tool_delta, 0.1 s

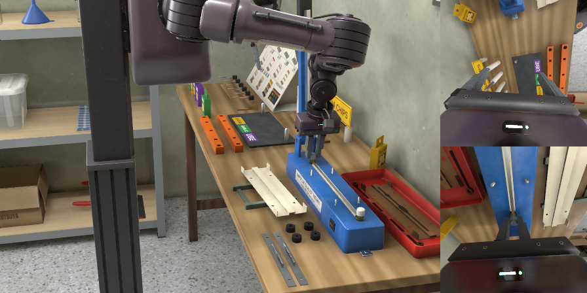R 249 633 1473, -4 98 20, -98 0 -19, 17. L 174 446 1745, 21 98 -7, -97 22 7, 110. Base. Camera 726, 0 38 92, 100 1 0

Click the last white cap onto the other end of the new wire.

R501500503500500500483 L500500500 B500500500
